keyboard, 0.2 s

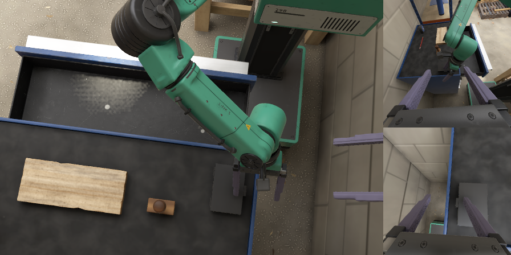R 149 957 43, 5 86 -50, -98 13 13, 80. L 256 709 72, -77 64 3, 8 5 100, 80. Camera 1955, 0 98 20, 100 0 0

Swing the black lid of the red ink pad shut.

R> r4 s1
